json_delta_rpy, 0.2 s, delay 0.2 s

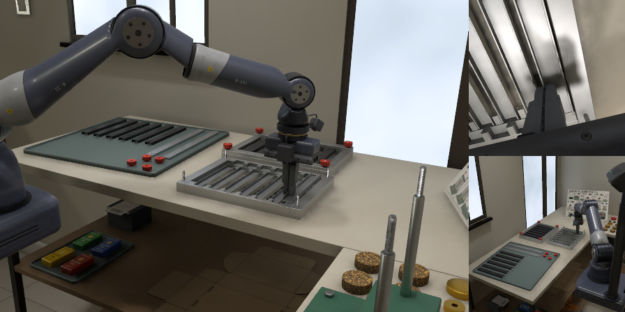R 442 -509 38, 0 0 -100, 1 -100 0, 1. Base. Camera -505 -889 445, 83 46 -31, 49 -87 1

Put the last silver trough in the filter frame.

{"arm": {"position": {"x": 0.1, "y": 0.1, "z": -5.3}, "grip": 0.00}}
